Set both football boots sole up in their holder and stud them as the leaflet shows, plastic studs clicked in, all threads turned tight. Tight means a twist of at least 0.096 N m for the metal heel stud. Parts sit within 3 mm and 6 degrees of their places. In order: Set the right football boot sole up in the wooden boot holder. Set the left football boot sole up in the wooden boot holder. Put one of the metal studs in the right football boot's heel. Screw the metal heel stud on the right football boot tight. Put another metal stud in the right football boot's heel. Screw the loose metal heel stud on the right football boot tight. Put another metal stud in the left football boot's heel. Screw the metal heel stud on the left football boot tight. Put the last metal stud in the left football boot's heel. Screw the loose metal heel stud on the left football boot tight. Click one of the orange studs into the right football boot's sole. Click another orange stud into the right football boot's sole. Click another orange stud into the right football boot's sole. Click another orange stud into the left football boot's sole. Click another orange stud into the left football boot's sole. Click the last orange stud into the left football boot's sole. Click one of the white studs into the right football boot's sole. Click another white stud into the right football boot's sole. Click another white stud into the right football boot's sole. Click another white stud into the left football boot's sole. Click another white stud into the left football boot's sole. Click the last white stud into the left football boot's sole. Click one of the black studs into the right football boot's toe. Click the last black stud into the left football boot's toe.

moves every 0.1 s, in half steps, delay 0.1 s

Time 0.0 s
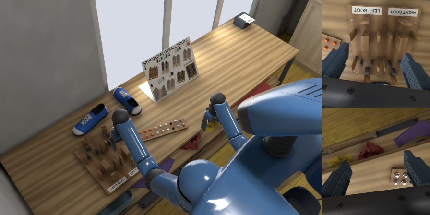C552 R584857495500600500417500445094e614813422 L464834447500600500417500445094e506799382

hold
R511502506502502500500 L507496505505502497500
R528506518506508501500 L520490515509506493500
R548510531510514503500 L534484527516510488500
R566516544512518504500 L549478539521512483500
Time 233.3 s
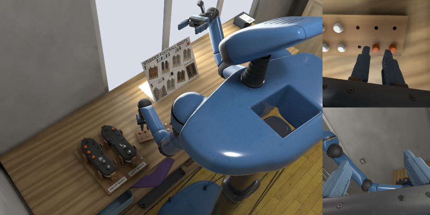C552 R541738556436487424424524560094e599786535 L489888506500600499402500479025e520817434

hold
L500498500500500500500
hold
hold
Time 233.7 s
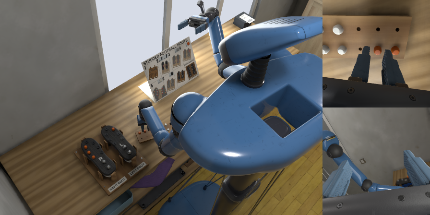C552 R541738556436487424424524560094e599786535 L490889506500600500402500480025e521817434

hold
L498512500
L494524499
L496526499
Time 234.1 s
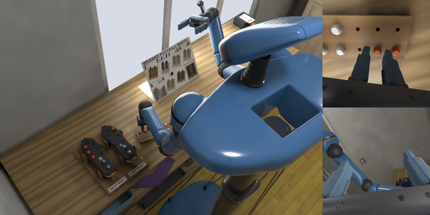C552 R541738556436487424424524560094e599786535 L490891506500600500402500480025e520817434

L498522500
hold
L500502500
hold
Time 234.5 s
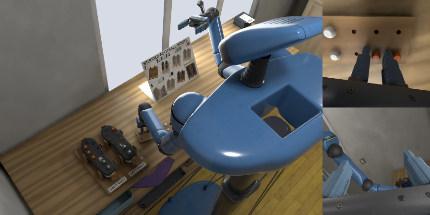C552 R541738556436487424424524560094e599786535 L489895506500600500402500480025e520816435

L500500500500500500475
hold
hold
hold
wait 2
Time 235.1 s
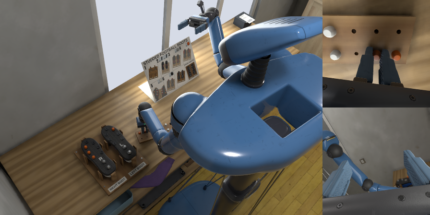C552 R541738556436487424424524560094e599786535 L489895507500600500402500480015e520816435

L500498498
L500492498
L500484500
L496470499
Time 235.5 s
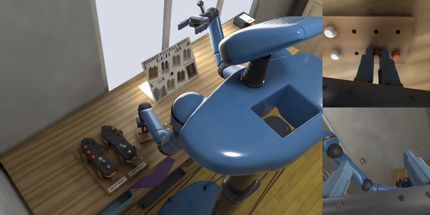C552 R541738556436487424424524560094e599786535 L489894506500600500402500480015e520816435

L493460495500496500500
L481448489500492500500
L470438482498488500500
L457432476498480500500
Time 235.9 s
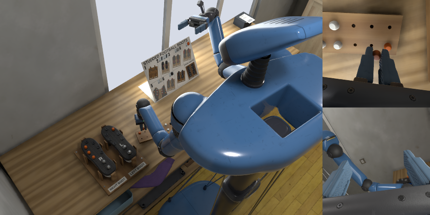C552 R541738556436487424424524560094e599786535 L486884505500600500403500475015e520817433

L446430470500476500500
L438432467500474500500
L433436464498470500500
L429444461498468500500
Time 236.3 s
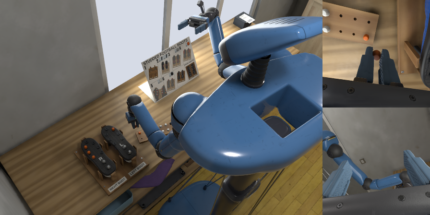C552 R541738556436487424424524560094e599786535 L473868498500600500409500458015e517817431

L427458461500470500500
L433480462500472500500
L440498467500474502500
L453512475498480502500
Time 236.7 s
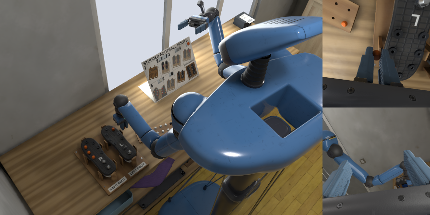C552 R541738556436487424424524560094e599786535 L458861490501600500422501438015e511816430

L468520481498486500500
L483522489500492500500
L494518497
L500510498
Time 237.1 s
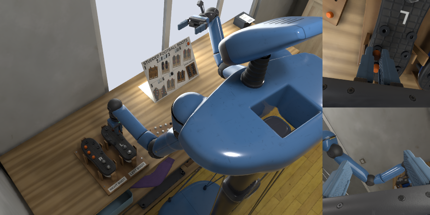C552 R541738556436487424424524560094e599786535 L452866486501600500428500431015e508815430

L500502500
hold
hold
L498508500
L496516499
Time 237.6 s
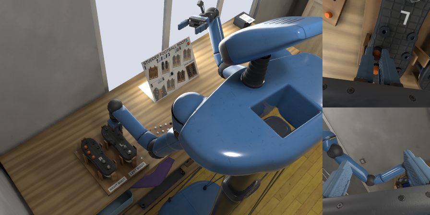C552 R541738556436487424424524560094e599786535 L452866486500600500427500431015e508815430

L496518499500500502500
L496516497497500504500
L498516498497500504500
L497518495497498504500
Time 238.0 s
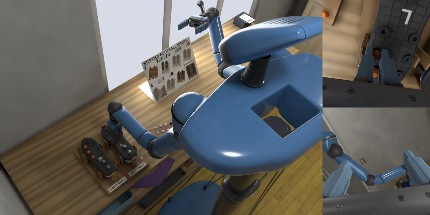C552 R541738556436487424424524560094e599786535 L451870486499600499427499431015e508815430

L497518495
L497516495
L497508495
L499502496500500498500
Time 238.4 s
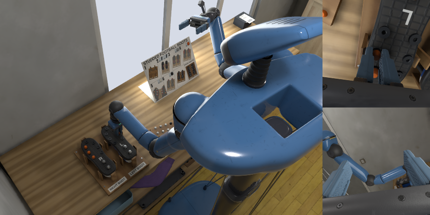C552 R542738556436487424424524560094e599786535 L451870487498600498428497431015e508815430

L498494498503500496500
L500488498503500496500
hold
hold
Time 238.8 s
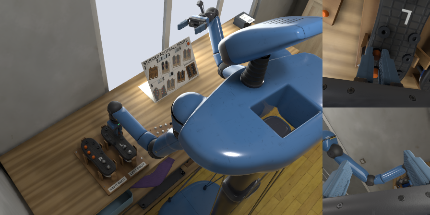C552 R540738556436487424424524560094e599786535 L451869486500600500428500431015e508815430

hold
hold
hold
hold
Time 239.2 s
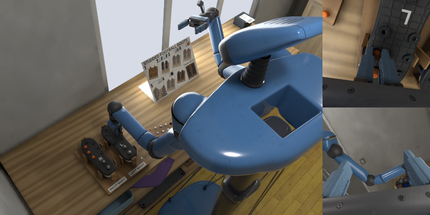C552 R541738556436487424424524560094e599786535 L451869486500600500428500431015e508815430

L498500502
L498502502500502500510
L500502500
hold
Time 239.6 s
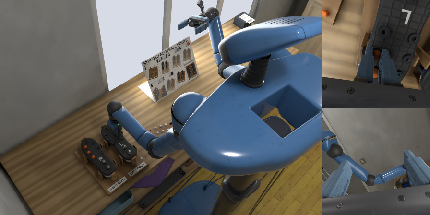C552 R541738556436487424424524560094e599786535 L451869487500600500427500431015e507815430

hold
hold
L500500500
L500498500
L500492500
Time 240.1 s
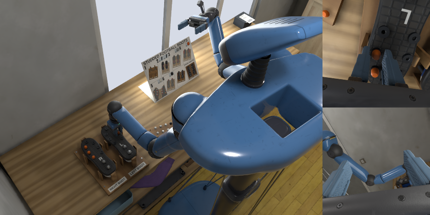C552 R541738556436487424424524560094e599786535 L451869487500600500427500431025e507815430

L500486500
L502476500
L508468503500502500500
L517468509500508500500
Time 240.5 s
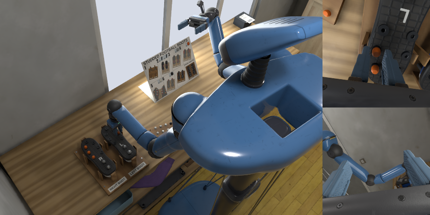C552 R541738556436487424424524560094e599786535 L451866487500600500427500431025e507815430

L528472514500514500500
L541484522500522500500
L551498528498528500500
L558516531498530500500
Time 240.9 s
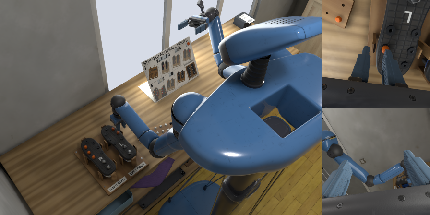C552 R541738556436487424424524560094e599786535 L457860490500600500420500440025e510815431

L560534531500530500500
L558552531500530498500
L554562530500528498500
L549570527502526500500
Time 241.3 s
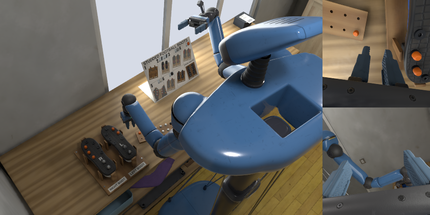C552 R541738556436487424424524560094e599786535 L470868497500600499408500460025e515817431

L545572523502522500500
L536564517500518500500
L524552514500512500500
L513538508502506500500
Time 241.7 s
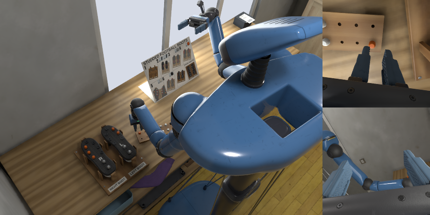C552 R541738556436487424424524560094e599786535 L480883502500600499403500476025e518817433

L506524503
L502510500
hold
hold
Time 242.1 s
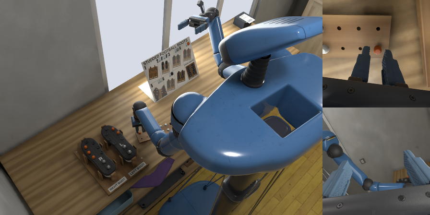C552 R541738556436487424424524560094e599786535 L482889503500600500402500479025e518817433

L496512499500502500500
L494524499
L496526499
L498520500
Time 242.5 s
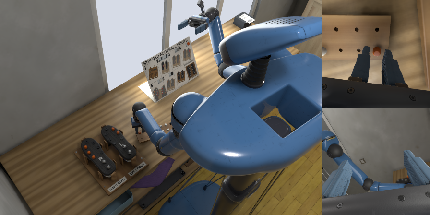C552 R541738556436487424424524560094e599786535 L481892503500600499402500480025e517816434

L500512498
hold
hold
L500498500500500500475
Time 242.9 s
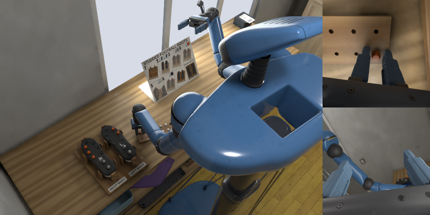C552 R541738556436487424424524560094e599786535 L481895503500600500402500480025e517816435

hold
hold
hold
hold
hold
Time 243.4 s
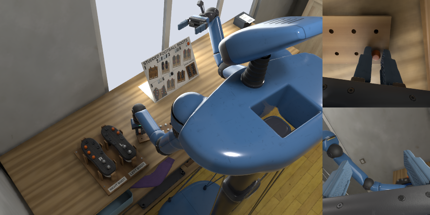C552 R541738556436487424424524560094e599786535 L481895503500600500402500480016e517816435

hold
L500492500
L500484500
L498472498500498500500
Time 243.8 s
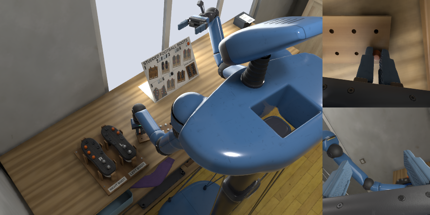C552 R541738556436487424424524560094e599786535 L481894503500600500402500480015e517816435

L497458493500496500500
L490442486500492500500
L483432479500488500500
L474424472500482498500
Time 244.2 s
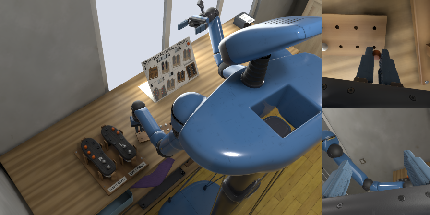C552 R541738556436487424424524560094e599786535 L480885502500600500403500477015e518817432

L465420465498476498500
L460426458498472500500
L458436453498470500500
L457450451498470500500
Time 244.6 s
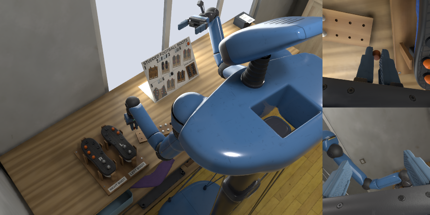C552 R541738556436487424424524560094e599786535 L472868494500600500408500460015e517818428

L455466451500468500500
L456488453500470500500
L462506458500474500500
L470518467498478500500
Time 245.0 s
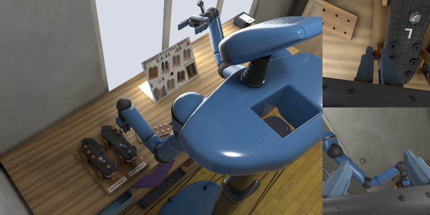C552 R541738556436487424424524560094e599786535 L463860484501600500420501440015e515818425

L479522479498484502500
L489522490
L497520495500498500500
L500510498
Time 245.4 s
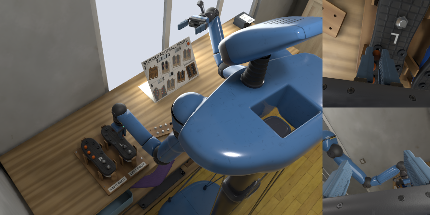C552 R541738556436487424424524560094e599786535 L458865479500600499428500431015e514818423

hold
hold
hold
L498508500
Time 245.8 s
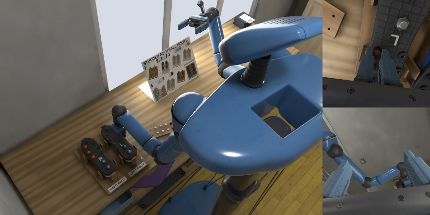C552 R541738556436487424424524560094e599786535 L458866478500600499428500431015e514819423

L494518499
L494518499500500502500
L498514498499500504500
L498516498497500504500
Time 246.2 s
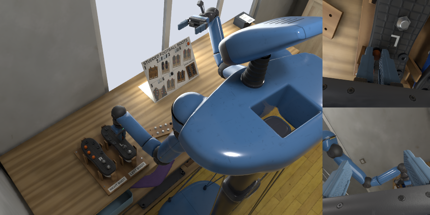C552 R541738556436487424424524560094e599786535 L457869478500600499428499431015e514818423

L497520495495500503500
L497520495
L497518495
L497512495500500498500
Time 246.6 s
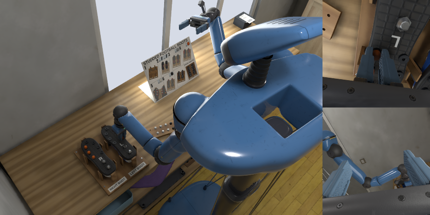C552 R542738556436487424424524560094e599786535 L457870479497600498428497431015e514818423

L497504495501500496500
L498496498503500496500
L498490498
hold
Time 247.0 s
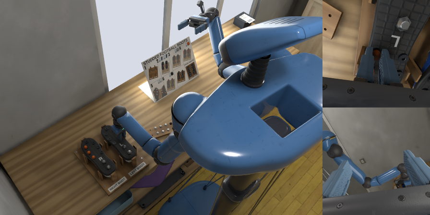C552 R540738556436487424424524560094e599786535 L457869478500600500427500431015e514819423

L502494500500500500500
hold
hold
hold
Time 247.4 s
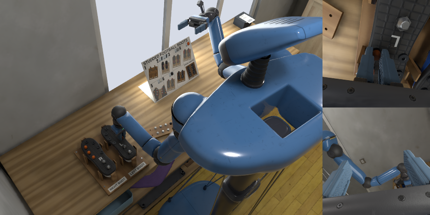C552 R541738556436487424424524560094e599786535 L457869478500600500427500431015e514819423

hold
L498500500
L498504500500500500510
L500502500
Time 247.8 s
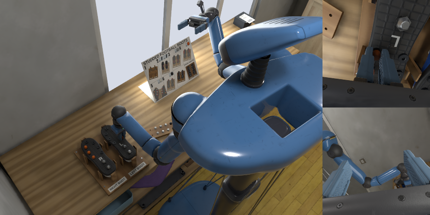C552 R541738556436487424424524560094e599786535 L457869478500600500427500431015e514819423

hold
hold
hold
L500494500
L502484500
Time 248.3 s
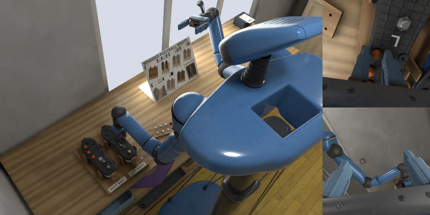C552 R541738556436487424424524560094e599786535 L457869479500600500427500431025e514819423

L506474501
L512468504500502500500
L527468512500506500500
L543472521500510500500
